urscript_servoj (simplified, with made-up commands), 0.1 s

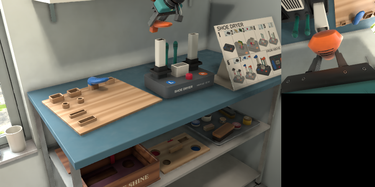R joints 4 -6 99 3 41 -3, 758 -45 298, 72 -2 -69, 4 100 0, 42. Camera -53 698 471, 71 -57 -41, -64 -77 -3
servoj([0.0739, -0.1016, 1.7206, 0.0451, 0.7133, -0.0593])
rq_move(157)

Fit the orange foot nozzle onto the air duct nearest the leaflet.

servoj([0.2204, -0.1001, 1.6827, 0.1949, 0.8039, -0.2770])
rq_move(180)
